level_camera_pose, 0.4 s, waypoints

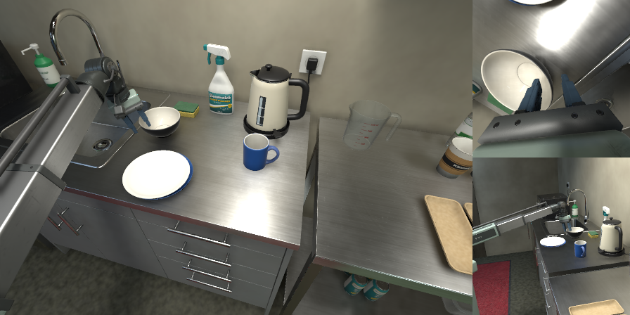R -338 498 682, 21 97 12, -84 24 -48, 41. Camera 556, 0 69 72, 100 0 0
R415625420521597512416524452041

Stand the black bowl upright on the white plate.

R416627421521597512416524452001
